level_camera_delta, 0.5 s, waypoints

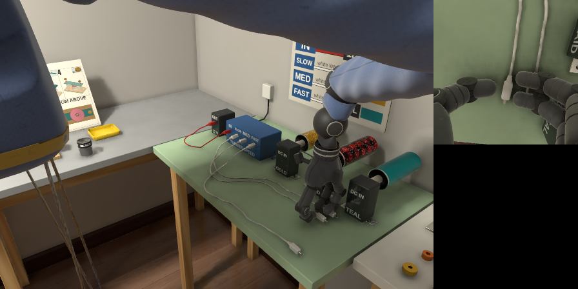R 252 575 724, -1 100 1, 79 0 62, 23, tips 0 -24 158, 15 22 160, -15 21 159. Base. Camera 586, -1 45 89, 100 2 0

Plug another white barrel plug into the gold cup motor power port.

R484508486500500500501t500500500i500501501m500502501 B500500500
